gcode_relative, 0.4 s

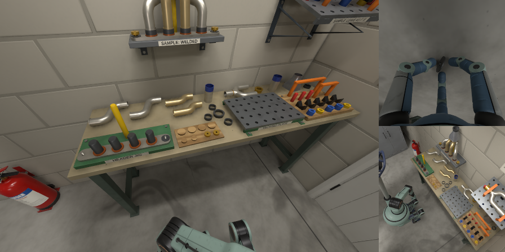R 180 296 29, 0 0 -100, -44 90 0, 29, tips 0 -22 147, 21 12 146, -20 11 146. Base. Head -14 45. Camera 103 190 1259, 69 -18 -70, -25 -97 0

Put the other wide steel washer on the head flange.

G91 G1 X0.0 Y0.0 Z0.0 A0.0 B0.0 C0.0 S16.0
M100 (thumb) 0.0 6.5 0.0
M100 (index) -4.2 -2.0 0.0
M100 (middle) 4.5 -2.4 0.1
